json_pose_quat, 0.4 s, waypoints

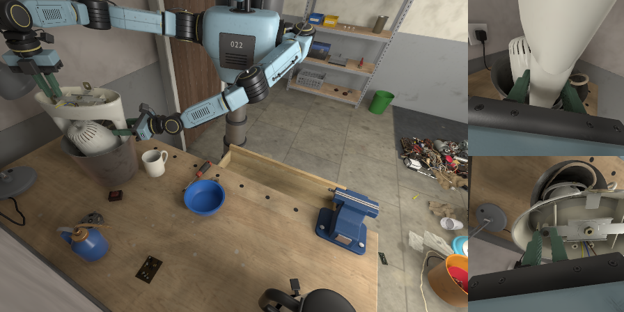R 479 -513 538, -2 -3 -100, -37 93 -2, 16. L 441 -357 405, 17 -97 -15, -98 -17 0, 49. Camera 969 153 882, -71 -11 -70, -20 98 5
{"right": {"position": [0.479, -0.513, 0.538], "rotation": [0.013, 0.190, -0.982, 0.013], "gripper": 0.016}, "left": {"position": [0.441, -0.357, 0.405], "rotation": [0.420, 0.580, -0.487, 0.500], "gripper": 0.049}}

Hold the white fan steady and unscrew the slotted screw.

{"right": {"position": [0.479, -0.513, 0.535], "rotation": [0.013, 0.191, -0.981, 0.013]}, "left": {"position": [0.441, -0.357, 0.404], "rotation": [0.417, 0.579, -0.489, 0.502], "gripper": 0.039}}
